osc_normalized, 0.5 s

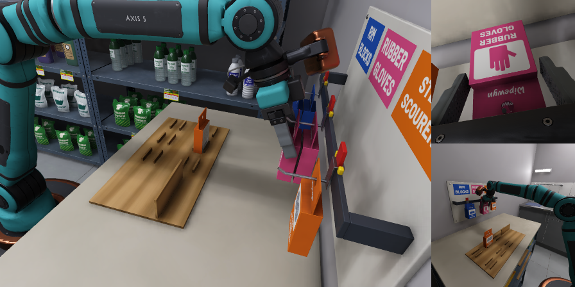R 856 -374 222, 42 -19 -89, 41 91 0, 84. Camera 643 -777 481, 14 82 -55, 99 -12 6

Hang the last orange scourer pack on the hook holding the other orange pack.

[-0.113, 0.054, 0.009, 0.000, 0.000, 0.000, -0.52]
